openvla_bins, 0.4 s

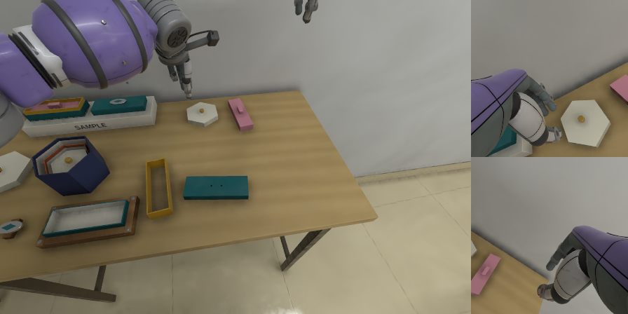R 134 -290 401, 0 62 79, -16 -77 61, 15, tips 15 26 124, 15 67 125, 6 44 74, -10 40 66. L -133 -188 560, 0 63 77, 27 75 -61, 27, tips 15 -26 125, 23 -68 125, 6 -68 125, -10 -40 66. Base. Camera 1284, 0 -63 -78

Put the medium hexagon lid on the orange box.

128 128 128 128 128 128 39 128 128 128 128 128 128 128 128 128 128 128 128 145 140 166 128 133 135 72 128 128 128 128 128 128 128 128 128 128 128 128 128 128 128
